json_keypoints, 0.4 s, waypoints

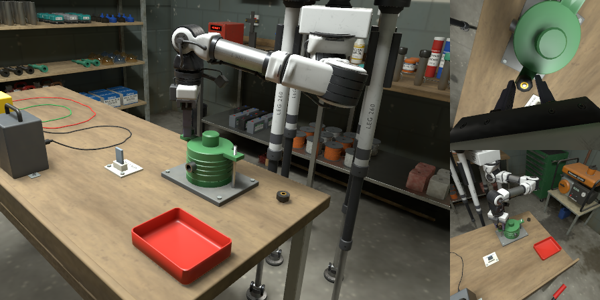R 610 -291 123, 0 0 -100, 94 35 0, 41. Base. Camera 1417 101 455, -86 -31 -40, -36 93 5
{"arm": {"points": [610.2, -290.7, 242.5, 581.7, -301.4, 122.5, 638.6, -280.0, 122.5]}, "base": [0.0, 0.0, 0.000]}

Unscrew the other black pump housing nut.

{"arm": {"points": [610.4, -290.6, 242.5, 591.2, -297.9, 122.5, 629.4, -283.5, 122.5]}, "base": [0.0, 0.2, 0.000]}
